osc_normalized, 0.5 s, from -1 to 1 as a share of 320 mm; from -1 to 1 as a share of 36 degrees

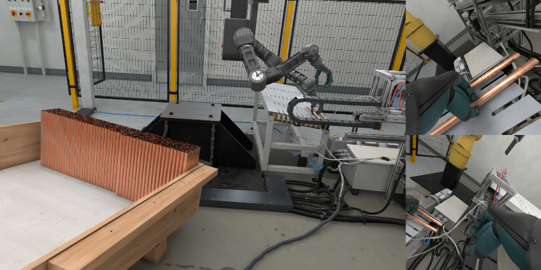R 525 -360 767, 0 0 -100, 100 0 0, 29, tips 15 25 124, 21 69 126, 4 69 125, -12 70 122. L 604 -81 502, -12 1 -99, -99 -1 12, 14, tips 14 -33 124, 21 -61 125, 4 -62 124, -13 -60 122. Base. Camera -51 -2215 1145, -6 92 -38, 100 9 4

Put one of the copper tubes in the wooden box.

[0.000, 0.000, 0.000, 0.000, 0.000, 0.000, 0.38, 0.000, 0.000, 0.000, 0.000, 0.000, 0.000, 0.000, 0.000, 0.000, 0.000, 0.000, 0.000, -0.007, 0.003, 0.132, 0.000, 0.000, 0.000, 0.99, -0.006, 0.000, 0.002, 0.002, 0.006, -0.002, 0.000, 0.000, 0.000, 0.000, 0.000, 0.000, 0.000, 0.000, 0.000]
